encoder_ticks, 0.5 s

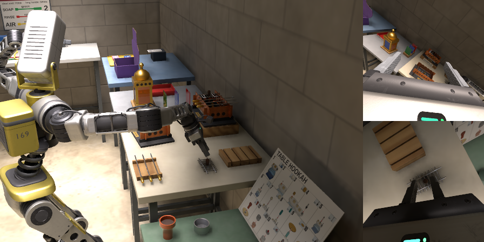R joints 103 46 -117 83 -107 66 80, 589 -346 910, 38 -28 -88, -60 -80 -1, 34. L joints 67 104 18 142 -73 82 71, 253 277 1300, 97 -5 -23, 2 -96 29, 110. Torso joints 377. Base. Camera -352 -1466 1705, 54 74 -41, 81 -59 -1
3217,2570,721,2988,829,2802,2958,34,2810,3227,2258,3665,1212,2986,2858,110,377,0,0,2048

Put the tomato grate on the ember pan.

3205,2571,720,2978,824,2790,2955,34,2809,3228,2258,3665,1212,2985,2859,110,377,0,0,2048
